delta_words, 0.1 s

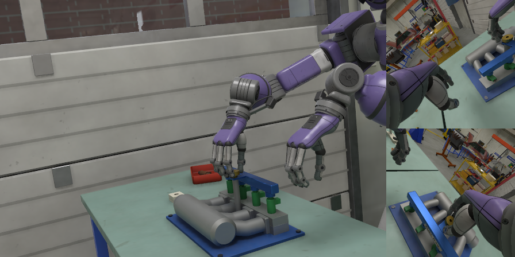R 73 292 1090, 1 100 0, -66 0 -75, 30, tips 15 24 125, 21 69 125, 4 69 126, -13 70 121. L 215 278 909, 0 100 0, 92 0 39, 37, tips 15 -21 124, 21 -73 126, 4 -73 125, -13 -73 122. Camera 437, -2 15 99, 99 12 0

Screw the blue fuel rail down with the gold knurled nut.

R right 0 close 20t500512500i500489500m500488500r500489500 L right 0 open 1t500500500i500500500m500501500r500500500
